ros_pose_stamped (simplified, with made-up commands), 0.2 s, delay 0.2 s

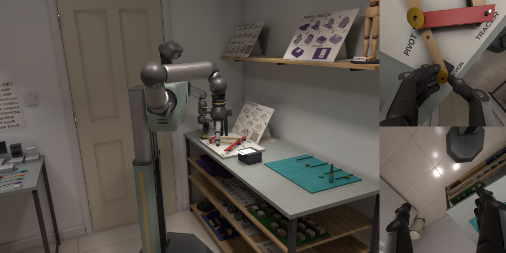R 379 -347 374, 0 -1 -100, 0 100 -1, 126, tips 0 -75 145, 23 74 147, 0 74 147, -23 74 147. L 117 699 72, 0 0 -100, -51 -86 0, 19, tips 0 18 144, 23 -13 144, 0 -19 146, -23 -12 144. Base. Camera 541 -1654 800, -21 94 -27, 98 21 -5
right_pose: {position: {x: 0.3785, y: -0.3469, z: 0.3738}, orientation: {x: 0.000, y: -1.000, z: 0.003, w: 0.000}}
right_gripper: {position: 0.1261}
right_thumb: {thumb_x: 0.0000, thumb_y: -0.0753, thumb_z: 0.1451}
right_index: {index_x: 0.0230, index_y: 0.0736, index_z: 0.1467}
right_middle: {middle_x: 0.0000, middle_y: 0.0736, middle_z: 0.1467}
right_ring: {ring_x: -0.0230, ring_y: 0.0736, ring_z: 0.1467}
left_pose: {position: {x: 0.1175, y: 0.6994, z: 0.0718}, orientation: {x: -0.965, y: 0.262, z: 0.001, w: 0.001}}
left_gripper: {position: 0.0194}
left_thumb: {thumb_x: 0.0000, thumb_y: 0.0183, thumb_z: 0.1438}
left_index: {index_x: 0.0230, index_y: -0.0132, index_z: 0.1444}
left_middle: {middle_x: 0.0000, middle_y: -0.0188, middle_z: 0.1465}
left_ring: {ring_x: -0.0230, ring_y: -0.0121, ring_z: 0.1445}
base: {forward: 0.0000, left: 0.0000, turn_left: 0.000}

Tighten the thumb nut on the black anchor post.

right_pose: {position: {x: 0.3785, y: -0.3466, z: 0.3740}, orientation: {x: 0.000, y: -1.000, z: 0.003, w: 0.000}}
left_pose: {position: {x: 0.1177, y: 0.7011, z: 0.0719}, orientation: {x: -0.758, y: 0.653, z: -0.002, w: 0.001}}
left_gripper: {position: 0.0047}
left_thumb: {thumb_x: 0.0000, thumb_y: 0.0082, thumb_z: 0.1402}
left_index: {index_x: 0.0230, index_y: -0.0122, index_z: 0.1444}
left_middle: {middle_x: 0.0000, middle_y: -0.0093, middle_z: 0.1435}
left_ring: {ring_x: -0.0230, ring_y: -0.0110, ring_z: 0.1444}
base: {forward: 0.0002, left: -0.0001, turn_left: 0.000}
